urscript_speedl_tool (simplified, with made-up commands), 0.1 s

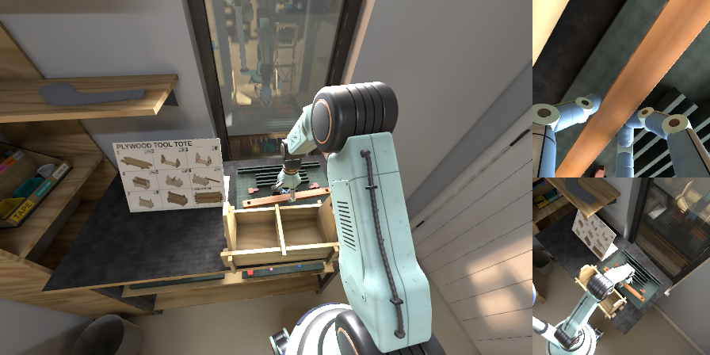R 94 646 518, 0 100 -1, -26 1 97, 21, tips 0 -32 147, 3 11 142, -9 10 141. Base. Camera 696, 0 72 70, 100 0 0

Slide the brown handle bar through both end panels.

speedl(in_tool([0.116, 0.010, -0.129, -0.05, -0.01, 0.00]), a=5)
rq_move(244)
set_thumb([0.000, 0.000, 0.000])
set_index([0.000, 0.000, 0.000])
set_middle([0.000, 0.000, 0.000])
set_base([0.000, 0.000, 0.00])
